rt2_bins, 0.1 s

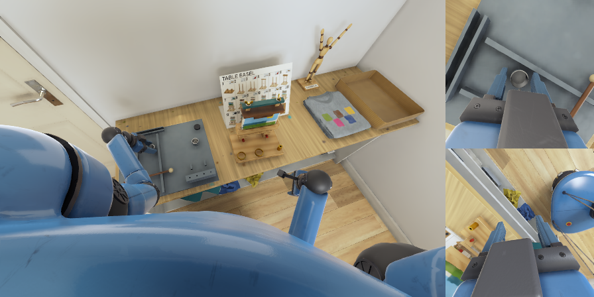R 360 -244 854, 25 -2 -97, -97 2 -25, 66. L 436 494 778, 32 -28 -91, -67 -75 0, 52. Base. Camera 94 14 1558, 47 10 -88, 21 -98 0

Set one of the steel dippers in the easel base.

0 128 128 128 128 128 128 75 128 128 128 128 128 128 219 128 128 128
